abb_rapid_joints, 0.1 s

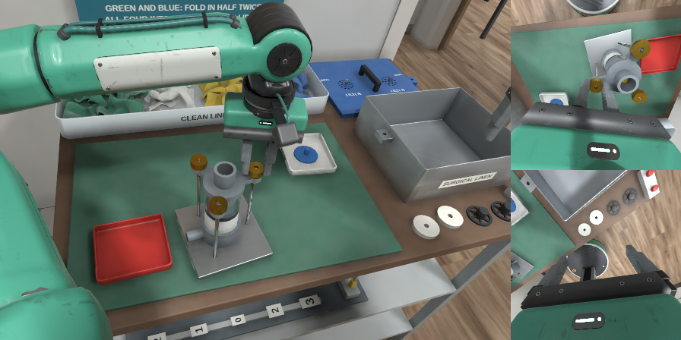R joints 107 44 -87 100 -75 102 -122, 571 -221 259, 0 0 -100, 0 -100 0, 110. L joints 98 49 -85 119 100 -96 80, 487 193 178, 0 -1 -100, -14 99 -1, 23. Torso joints 590. Base. Camera 77 190 591, 70 1 -72, 13 -98 12
T_ROB_R: MoveAbsJ [106.9,44.4,-87.2,100.3,-75.4,102.0,-122.2], vmax, fine, tool0;
T_ROB_R: g_MoveTo 110.0;
T_ROB_L: MoveAbsJ [98.1,48.6,-85.1,119.3,100.0,-96.4,79.8], vmax, fine, tool0;
T_ROB_L: g_MoveTo 23.1;
Set_torso [589.6];
Set_base [0.0,0.0,0.0];

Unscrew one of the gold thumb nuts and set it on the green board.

T_ROB_R: MoveAbsJ [106.9,44.4,-87.2,100.4,-75.4,102.0,-122.1], vmax, fine, tool0;
T_ROB_L: MoveAbsJ [100.0,48.9,-87.1,119.5,101.0,-95.0,107.1], vmax, fine, tool0;
T_ROB_L: g_MoveTo 13.1;
Set_base [0.0,0.2,0.0];
